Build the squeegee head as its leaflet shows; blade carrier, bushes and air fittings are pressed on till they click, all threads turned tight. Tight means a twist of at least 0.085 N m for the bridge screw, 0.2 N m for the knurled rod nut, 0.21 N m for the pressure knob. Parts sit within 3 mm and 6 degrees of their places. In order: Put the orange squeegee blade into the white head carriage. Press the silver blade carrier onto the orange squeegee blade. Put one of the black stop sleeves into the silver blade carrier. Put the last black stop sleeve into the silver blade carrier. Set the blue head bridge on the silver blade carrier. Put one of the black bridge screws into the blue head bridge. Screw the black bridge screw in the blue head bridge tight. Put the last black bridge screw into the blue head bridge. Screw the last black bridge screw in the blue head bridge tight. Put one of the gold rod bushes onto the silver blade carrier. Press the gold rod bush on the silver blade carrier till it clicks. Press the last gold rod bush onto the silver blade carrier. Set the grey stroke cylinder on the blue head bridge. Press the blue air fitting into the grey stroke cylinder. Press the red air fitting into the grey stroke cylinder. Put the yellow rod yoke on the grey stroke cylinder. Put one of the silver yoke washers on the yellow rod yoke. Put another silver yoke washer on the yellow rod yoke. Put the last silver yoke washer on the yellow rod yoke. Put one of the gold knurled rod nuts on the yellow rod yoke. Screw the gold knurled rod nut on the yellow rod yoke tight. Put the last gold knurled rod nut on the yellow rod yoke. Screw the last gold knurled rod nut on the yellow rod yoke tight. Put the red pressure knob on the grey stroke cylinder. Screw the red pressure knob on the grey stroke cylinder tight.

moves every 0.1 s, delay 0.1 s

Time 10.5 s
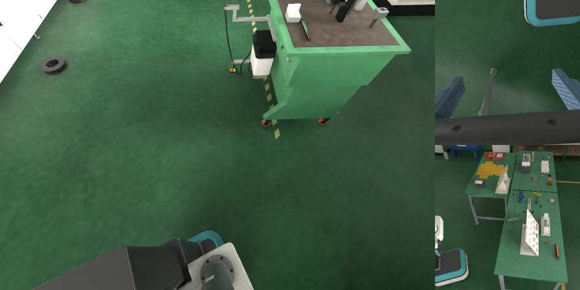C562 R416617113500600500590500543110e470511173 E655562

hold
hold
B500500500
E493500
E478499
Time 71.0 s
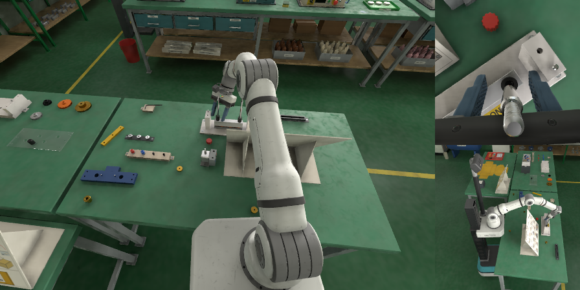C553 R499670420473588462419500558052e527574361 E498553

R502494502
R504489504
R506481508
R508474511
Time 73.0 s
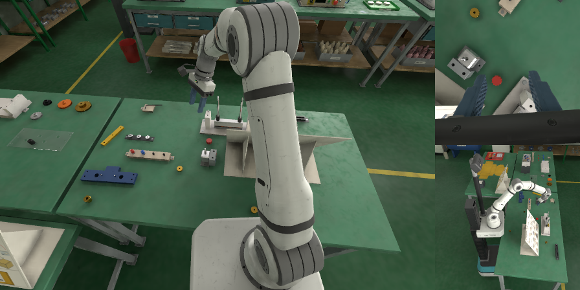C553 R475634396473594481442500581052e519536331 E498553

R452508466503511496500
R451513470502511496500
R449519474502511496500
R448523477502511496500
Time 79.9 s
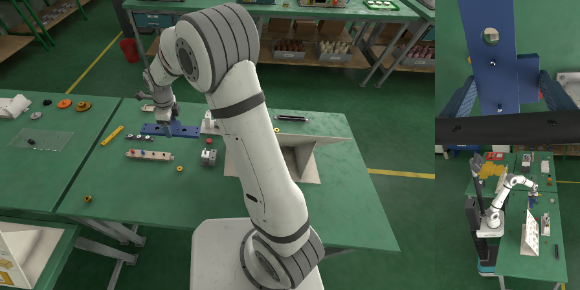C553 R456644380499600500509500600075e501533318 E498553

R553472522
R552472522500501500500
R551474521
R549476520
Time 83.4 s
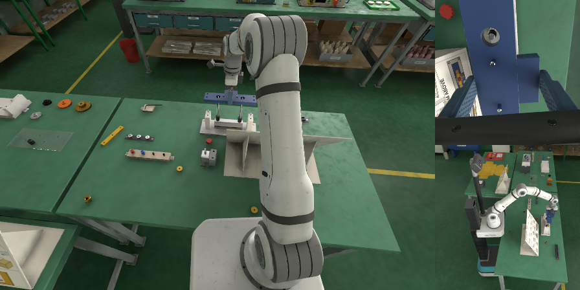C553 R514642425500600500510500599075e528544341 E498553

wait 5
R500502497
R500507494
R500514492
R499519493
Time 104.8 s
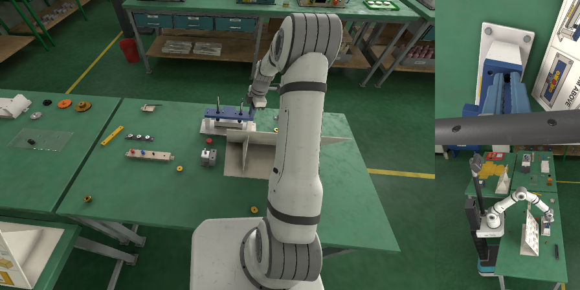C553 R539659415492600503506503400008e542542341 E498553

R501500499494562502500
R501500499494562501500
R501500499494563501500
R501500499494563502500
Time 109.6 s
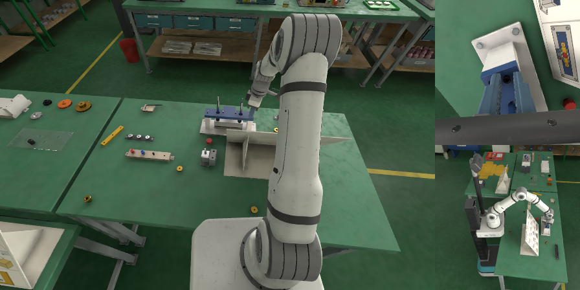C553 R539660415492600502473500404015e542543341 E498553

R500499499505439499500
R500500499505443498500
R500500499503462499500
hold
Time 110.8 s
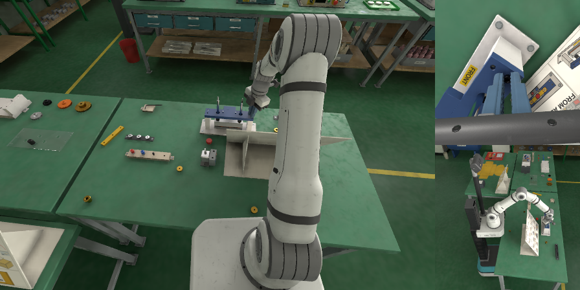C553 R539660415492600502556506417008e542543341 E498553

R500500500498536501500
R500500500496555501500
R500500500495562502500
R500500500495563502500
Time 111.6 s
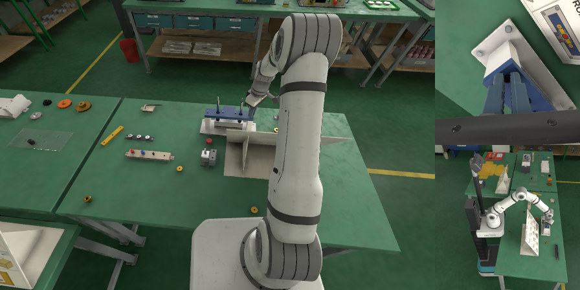C553 R539660415492600503428496431008e542543341 E498553

R500500499494563502500
R500500499494563502500
R500500498495563502500
R500500498495562502500
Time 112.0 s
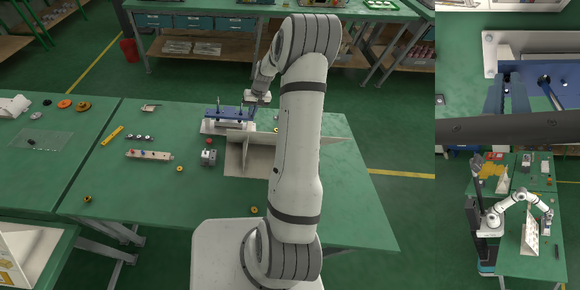C553 R539660415492600502401492511008e542543341 E498553

R500500498495562502500
R500500498494563502500
R499500498494563502500
R499500498495563502500
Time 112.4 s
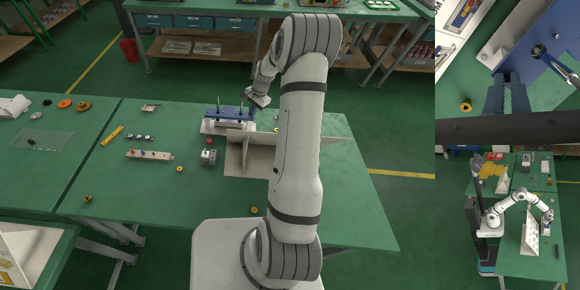C553 R540660415492600503445493583008e542543341 E498553

R499500498495563502500
R499500499495563502500
R499500499494562502500
R499500499495562502500
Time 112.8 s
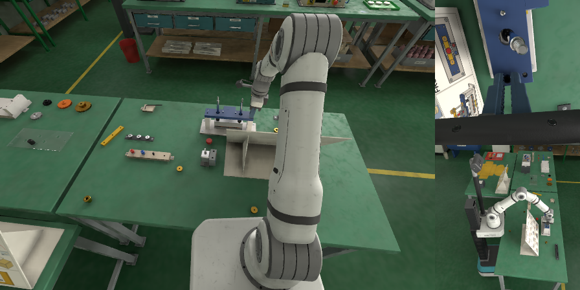C553 R540660415492600503528500596008e542543341 E498553

R499500499495563502500
R499500499495563502500
R499500499495563502500
R499500500496549502500
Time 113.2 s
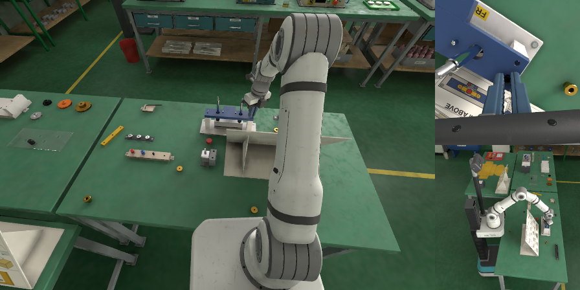C553 R540660415492600503591506540008e542543341 E498553

R499500500497526501500
R499500500499508501500
hold
hold
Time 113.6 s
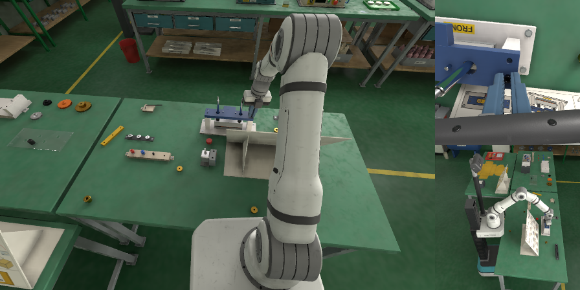C553 R539660415492600502599508507008e542543341 E498553

R499500500500494500510
R499500500501485500507
R500500500503467500500
R501500499504450499500
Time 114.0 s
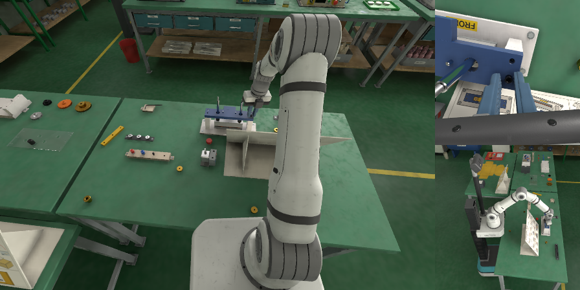C553 R539660415492600502598508520018e542543341 E498553

R501500500505441499500
R500500500505439499500
R500500500505438499500
R500499500505438498500
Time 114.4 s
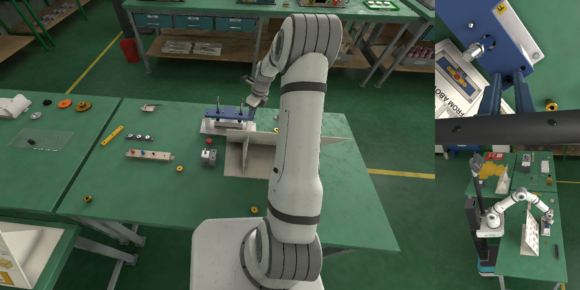C553 R540660415491600502553503585015e542543341 E498553

R500499500505439498500
R500499500505439499500
R500500500505439499500
R500500500505438499500
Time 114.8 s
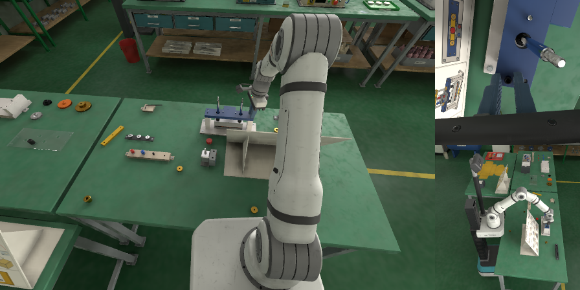C553 R540660415491600502471495596015e542543341 E498553

R500500500505438498500
R500500500505439498500
R500500500505439499500
R500500500505439499500
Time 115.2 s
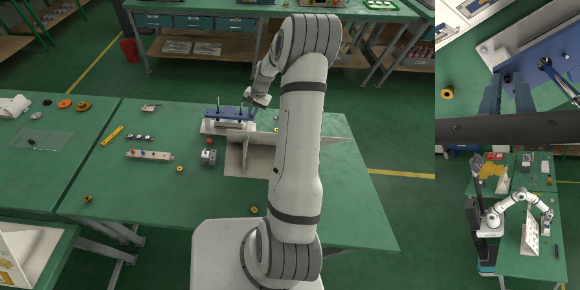C553 R539660415492600502409491541015e542543341 E498553

R500500500505438498500
R500499500505438498500
R499499500505438498500
R500499500505439499500
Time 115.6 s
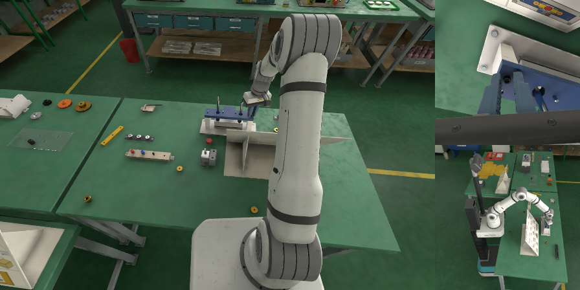C553 R539660415492600502410493457015e542543341 E498553

R500500499505439499500
R500500499505439498500
R500500500505439498500
R499500500505439498500
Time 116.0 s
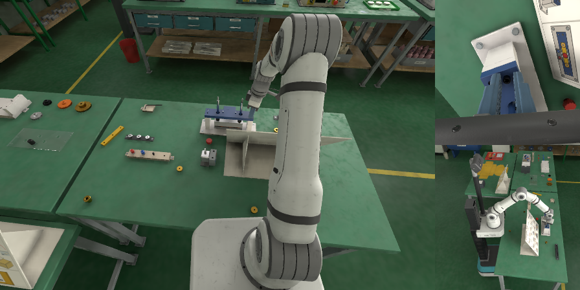C553 R539660415492600502472500404015e542543341 E498553

R500500500505438499500
R500500499505442499500
R501499500503462499500
hold
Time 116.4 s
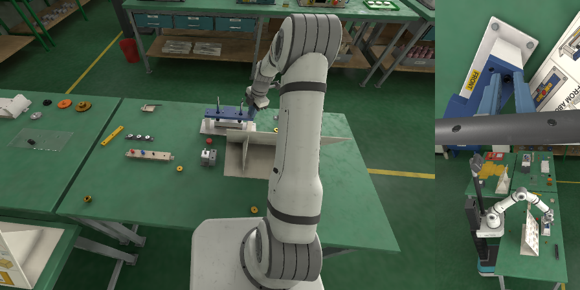C553 R539660415491600502551506414015e542543341 E498553

R500500500
R500500499500500500500
hold
hold
R500500500500500500485
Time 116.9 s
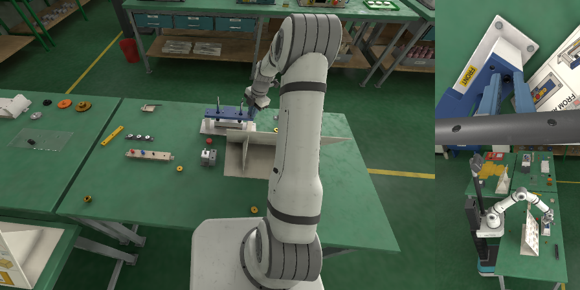C553 R539660415492600502556506417015e542543341 E498553

hold
hold
hold
hold
hold
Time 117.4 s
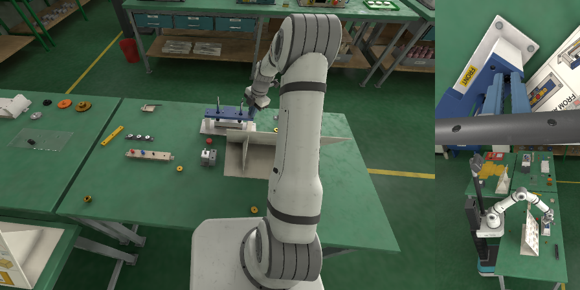C553 R539660415492600502556506417008e542543341 E498553

R500500500499513500500
R500500500497536501500
R500500500496555502500
R500500500495562502500
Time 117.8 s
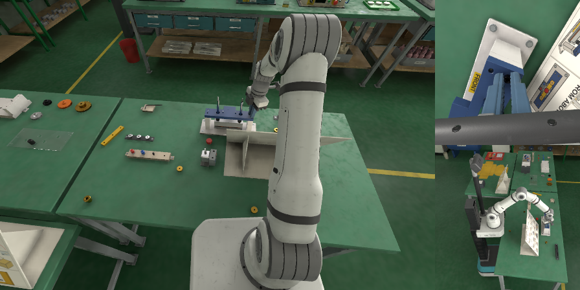C553 R539660415492600502528505404008e542543341 E498553

R500500500495563501500
R500500500494562501500
R500500499495562502500
R500500499495563502500
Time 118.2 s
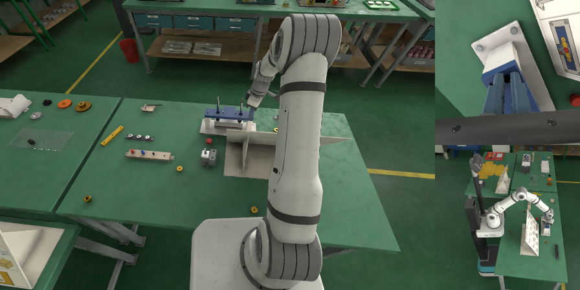C553 R539660415492600502445498417008e542543341 E498553

R500500499495563502500
R500500499494563502500
R500500499494563502500
R500500499494563502500
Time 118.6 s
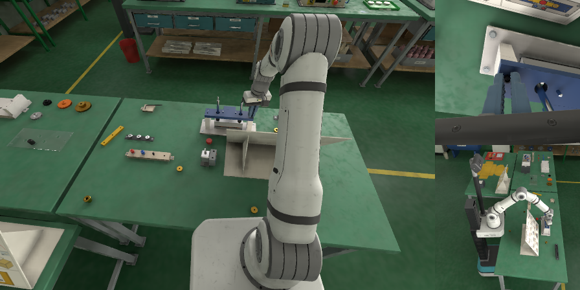C553 R539660415492600503401492489008e542543341 E498553

R500500499495562502500
R500500499495562502500
R500500498495563502500
R500500498495563502500
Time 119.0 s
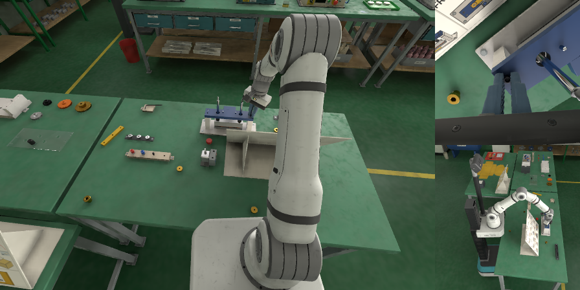C553 R540660415492600502428493569008e542543341 E498553

R499500499495563502500
R499500499495563502500
R499500499495563502500
R499500499495562502500
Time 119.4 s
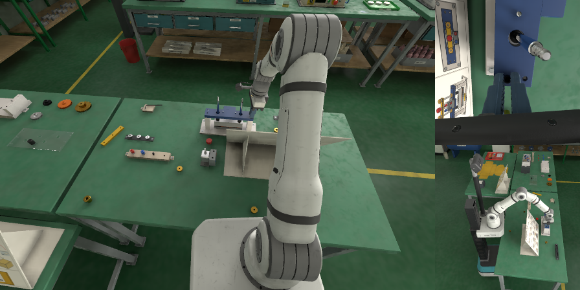C553 R540660415492600503507498600008e542543341 E498553

R499500499495562502500
R499500499495563502500
R499500499495563502500
R499500499494563502500
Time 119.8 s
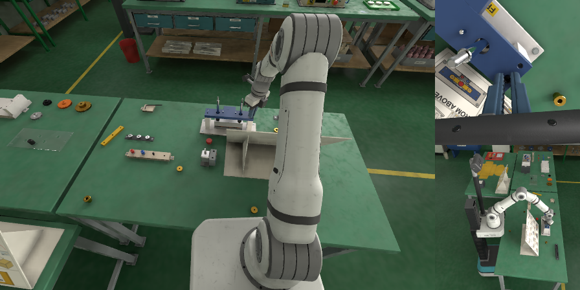C553 R540660415492600503581505559008e542543341 E498553

R499500499495549502500
R499500499497526501500
hold
R499500500500501500500
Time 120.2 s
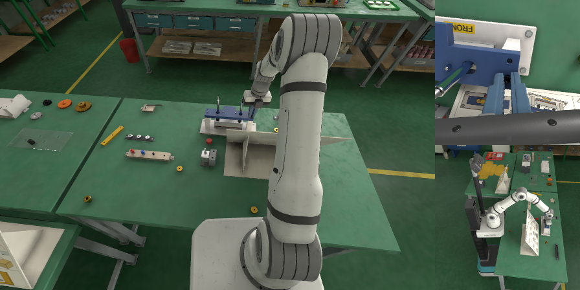C553 R539660415492600502599508507008e542543341 E498553

hold
hold
R499500500500494500510
R499500499501485500507
R500500500503466500500
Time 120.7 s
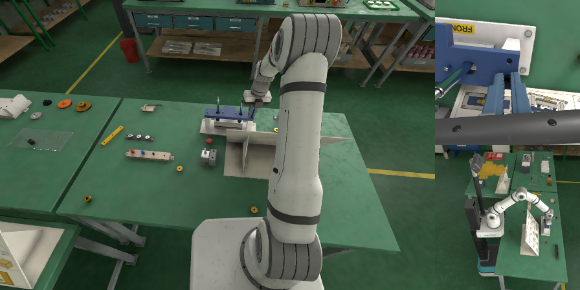C553 R539660415492600502599508509008e542543341 E498553

R500500500504449499500
R501500500505440499500
R500500500505439499500
R500499500505439499500
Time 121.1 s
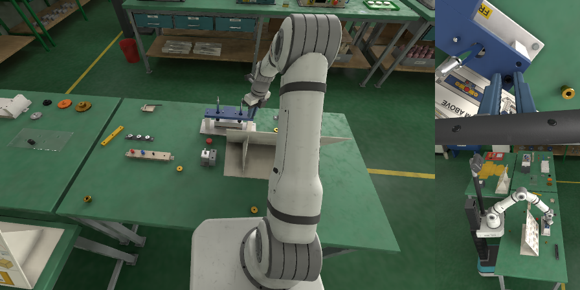C553 R539660415492600502577505564015e542543341 E498553

R500499500505439499500
R500500500505438499500
R500500500505438498500
R500500500505439498500
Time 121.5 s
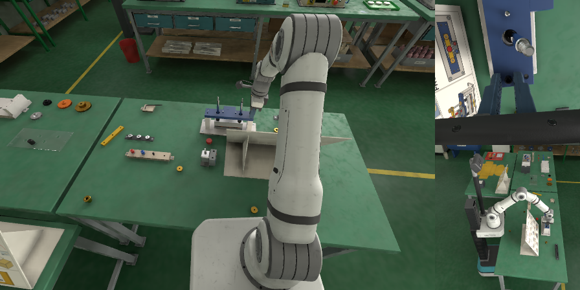C553 R539660415491600502502498600015e542543341 E498553

R500499500505439499500
R500500500505439499500
R500500500505438499500
R500500500505438498500
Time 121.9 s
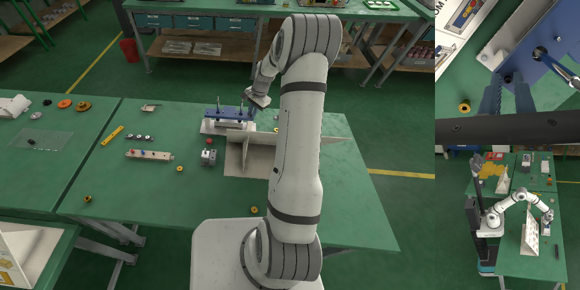C553 R540660415491600502427492567015e542543341 E498553

R500499500505439498500
R500499500505439498500
R500500500505439499500
R500500500505438499500
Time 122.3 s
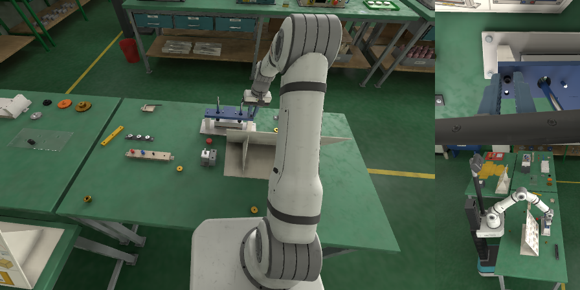C553 R539660415492600502401492489015e542543341 E498553

R500500500505438498500
R499499500505439498500
R499500500505439498500
R500500500505439499500
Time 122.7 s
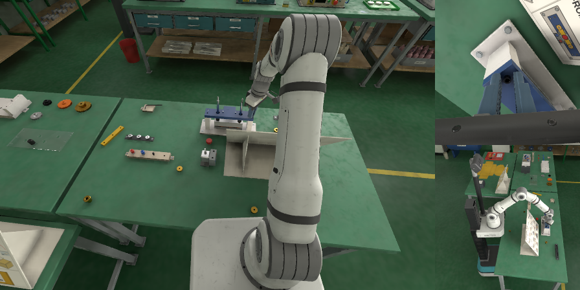C553 R539660415492600502444497417015e542543341 E498553

R500500499505438499500
R500499499505439499500
R500500499505443498500
R500500500503462499500
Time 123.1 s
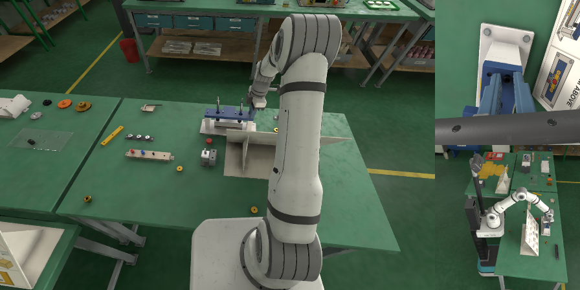C553 R539660415491600502525504403015e542543341 E498553

R500500500
R500499500500497500500
hold
hold
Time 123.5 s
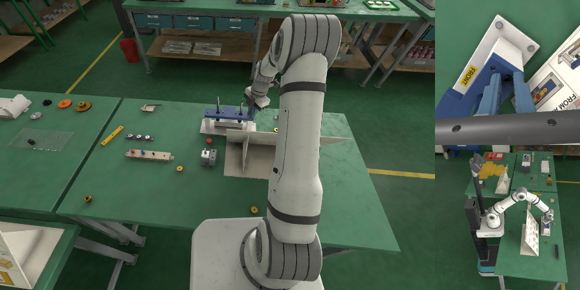C553 R539660415492600502556506417015e542543341 E498553

hold
R500500500500500500485
hold
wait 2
R500500500
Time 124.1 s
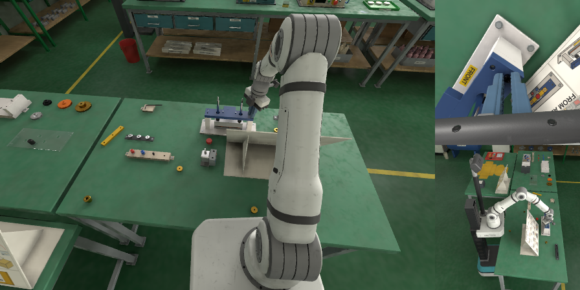C553 R539660415492600502556506417008e542543341 E498553

hold
R500500500500504500500
R500500500499524501500
R500500500497546501500
R500500500495559501500
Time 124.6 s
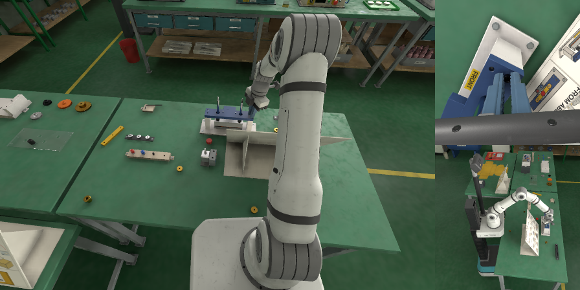C553 R539660415491600503538506408008e542543341 E498553

R501500500494561502500
R501500500495561502500
R501500499495561502500
R501500499494562501500
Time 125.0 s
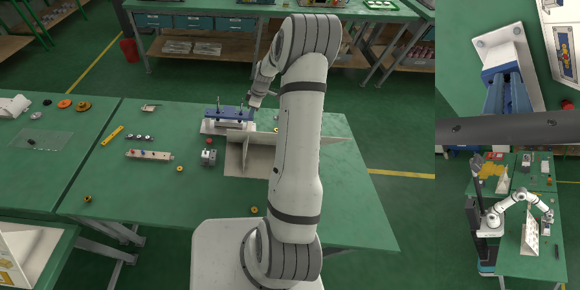C553 R539660415491600503456499410008e542543341 E498553

R501500499494562502500
R501500499494562501500
R501500498495561502500
R500500498494561502500
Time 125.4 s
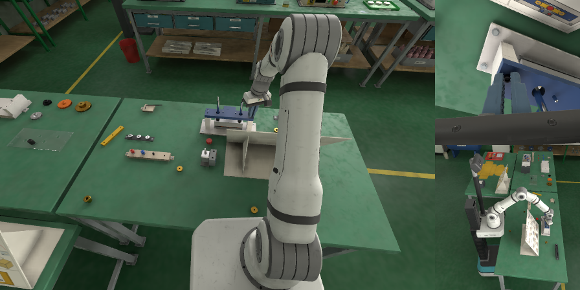C553 R539660415492600503403493475008e542543341 E498553

R500500498494562502500
R500500498494562502500
R500500498495561502500
R499500498495561502500
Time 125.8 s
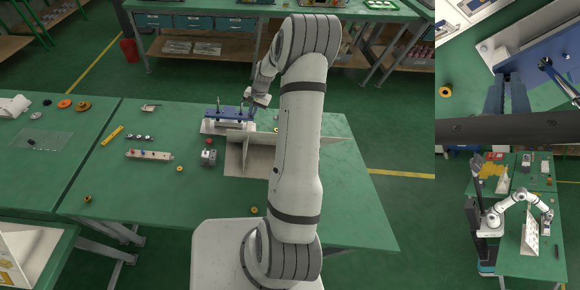C553 R540660415492600503418492557008e542543341 E498553

R499500498495562502500
R499500498495562502500
R499500498495561502500
R499500499494561502500
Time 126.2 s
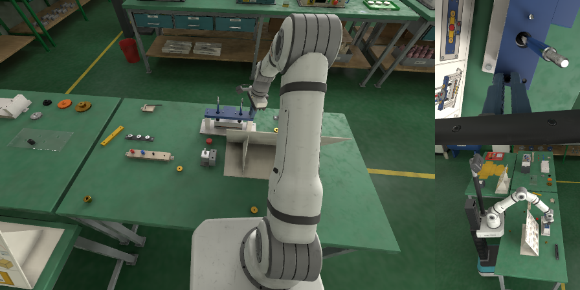C553 R540660415492600503489496599008e542543341 E498553

R499500499494562502500
R499500499495563502500
R499500499496558501500
R499500499497538501500
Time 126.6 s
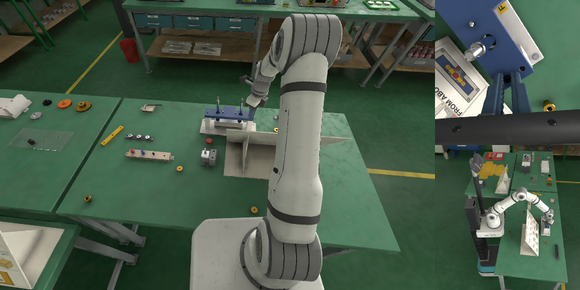C553 R539660415491600503568504574009e542543341 E498553

R499500499498516501500
hold
hold
R499500499499514500500
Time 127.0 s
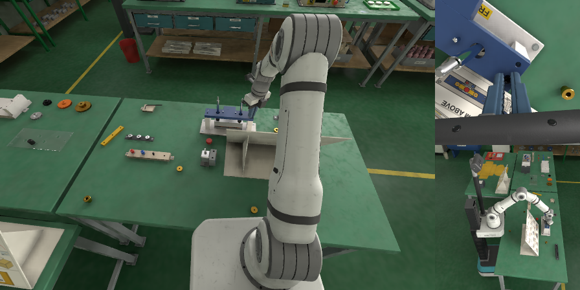C553 R539660415491600503583506556008e542543341 E498553

R499500499497528501500
R499500499497537501500
R499500499497536501500
R499500499498524501500
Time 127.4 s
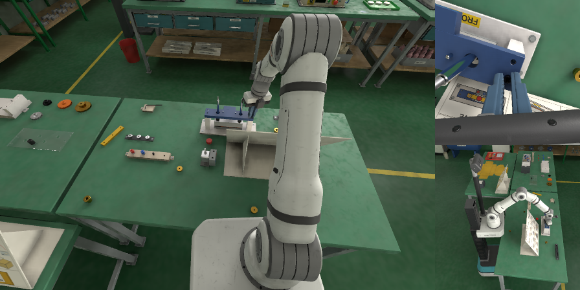C553 R539660415492600503597507521009e542543341 E498553

hold
hold
hold
R499500500500500500519
hold
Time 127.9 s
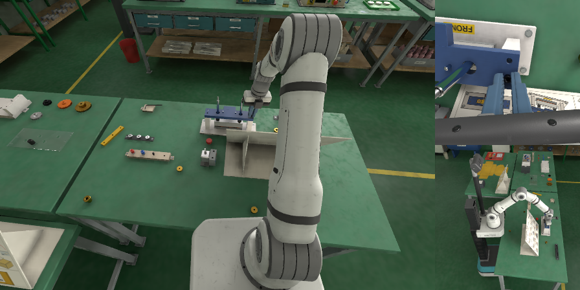C553 R539660415492600503599508507009e542543341 E498553

hold
hold
R501500500
hold
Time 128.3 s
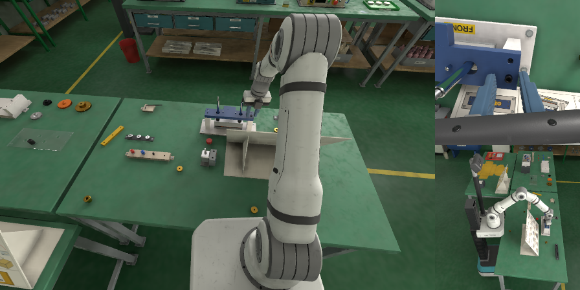C553 R539660415492600503599508507028e542543341 E498553

R500499500
R500498500
R500494500
R501489499
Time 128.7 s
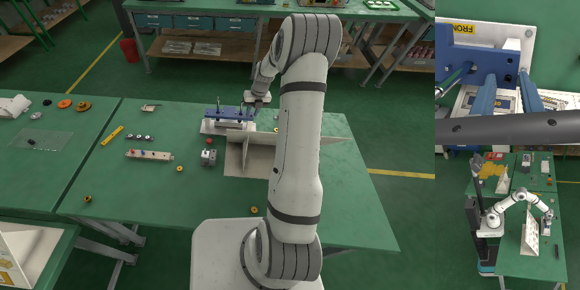C553 R539660415492600503599508507028e542543341 E498553

R499483497500498500500
R495479493500495500500
R485479486500489500500
R473485477499482499500
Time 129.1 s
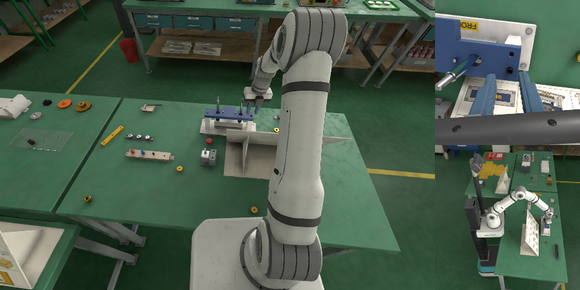C553 R539654414492600502599508510028e542539338 E498553

R462491468499475499500
R454496464500471499500
R450499463500469499500
R449500464500469499500
